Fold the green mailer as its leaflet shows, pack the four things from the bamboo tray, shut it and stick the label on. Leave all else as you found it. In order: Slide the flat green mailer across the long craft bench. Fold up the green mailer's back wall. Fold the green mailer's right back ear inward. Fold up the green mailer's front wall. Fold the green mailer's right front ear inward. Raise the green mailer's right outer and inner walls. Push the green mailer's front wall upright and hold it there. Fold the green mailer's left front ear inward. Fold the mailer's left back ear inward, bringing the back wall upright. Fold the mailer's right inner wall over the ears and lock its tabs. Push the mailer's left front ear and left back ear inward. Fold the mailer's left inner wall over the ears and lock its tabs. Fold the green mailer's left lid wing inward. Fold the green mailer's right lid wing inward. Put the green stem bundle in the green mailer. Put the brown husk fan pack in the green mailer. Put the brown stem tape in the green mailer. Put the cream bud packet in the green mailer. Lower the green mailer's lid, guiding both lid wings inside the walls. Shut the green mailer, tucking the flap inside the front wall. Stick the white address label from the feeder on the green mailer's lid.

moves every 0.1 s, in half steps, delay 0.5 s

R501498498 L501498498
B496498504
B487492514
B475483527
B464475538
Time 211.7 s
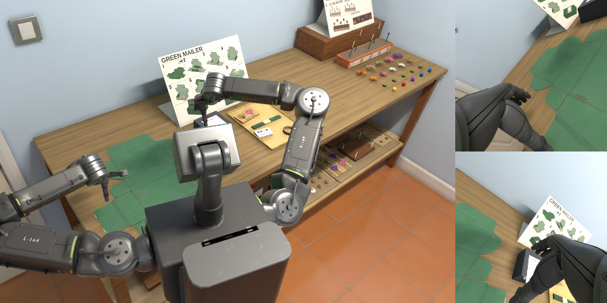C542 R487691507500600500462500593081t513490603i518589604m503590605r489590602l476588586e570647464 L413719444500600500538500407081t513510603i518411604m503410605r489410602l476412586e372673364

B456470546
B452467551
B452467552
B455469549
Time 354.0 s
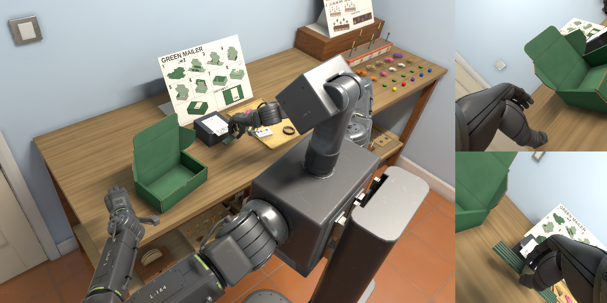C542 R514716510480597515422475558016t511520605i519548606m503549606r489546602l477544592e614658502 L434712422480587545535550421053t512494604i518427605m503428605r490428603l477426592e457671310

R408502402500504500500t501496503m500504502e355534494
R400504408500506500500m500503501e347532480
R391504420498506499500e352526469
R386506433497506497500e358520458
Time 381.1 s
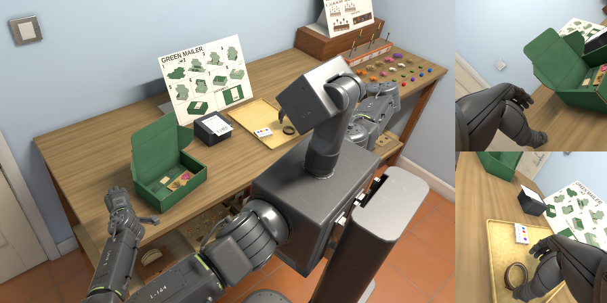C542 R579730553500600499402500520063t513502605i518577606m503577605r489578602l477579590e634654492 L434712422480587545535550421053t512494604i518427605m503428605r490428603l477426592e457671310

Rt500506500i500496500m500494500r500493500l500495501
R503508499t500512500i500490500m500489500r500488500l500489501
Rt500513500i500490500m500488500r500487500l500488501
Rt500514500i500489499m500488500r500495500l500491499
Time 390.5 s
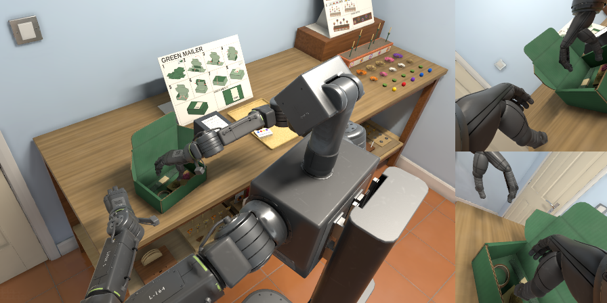C542 R465717460477597503404477513055t513505604i517573605m503573606r489573602l477575592e561674498 L434712421480587546535550421053t512494604i518427605m503428605r490428603l477426592e457671309

R590500603493538491500
R587502604491542488500
R588500603493542489500
R591500601493542489500
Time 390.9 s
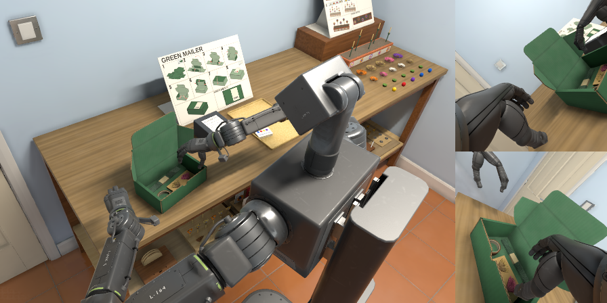C542 R482716474474597503404474513056t513505604i517573605m503574606r489574602l477575592e583670504 L434712421480587545535550421053t512494604i518427605m503428605r490428603l477426592e457671309

R593500600493542489500
R594500598493542489500
R595500596493540489500
R595500596495540490500
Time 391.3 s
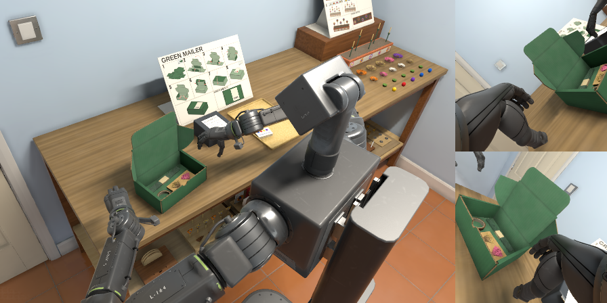C542 R499716494479598504408479534062t512502604i517577605m503577605r489577602l476578591e604665504 L434712421480587545535550421053t512494604i518427605m503428605r490428603l477426592e457671310

R595498596495540490500
R593498596495540490500
R593500596495540492500
R593500596495540492500
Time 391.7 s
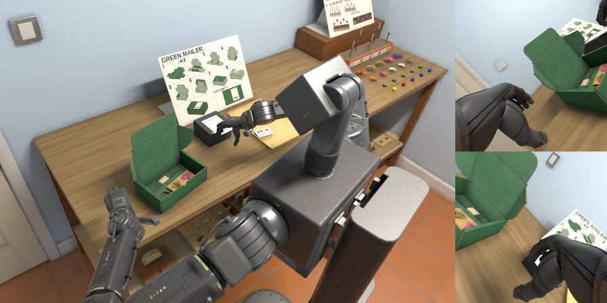C542 R513716509486599504417486554062t512502604i517577605m503577605r489577602l476578591e613662502 L434712421480587545535550421053t512494604i518427605m503428605r490428603l477426592e457671310

R595500596495540490500
R590498591495538490500
R564498564496528492500
hold
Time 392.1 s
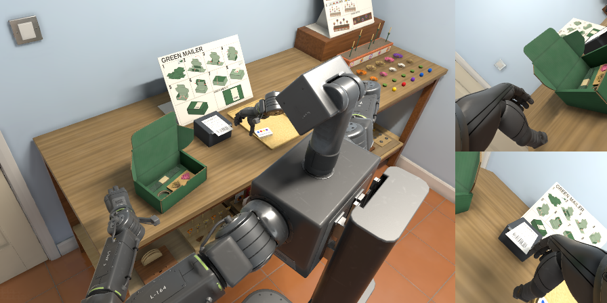C542 R530716526492600503431492572062t512502604i517577605m503577605r489577602l476578591e623658498 L434712422480587545535550421053t512494604i518427605m503428605r490428603l477426592e457671310

hold
hold
R501498498
hold
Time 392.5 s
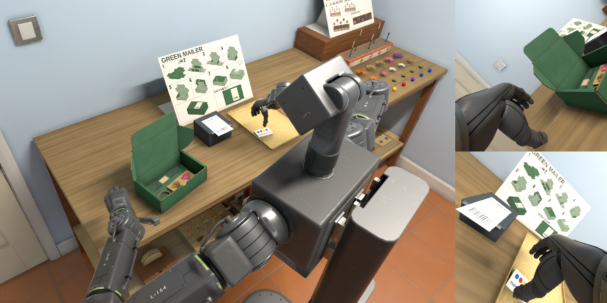C542 R546716542498600501450499587062t512502604i517577605m503577605r489577602l476578591e628656496 L434712422480587545535550421053t512494604i518427605m503428605r490428603l477426592e457671310

R501514498
R501538498
R501562498e486508510
R503572499
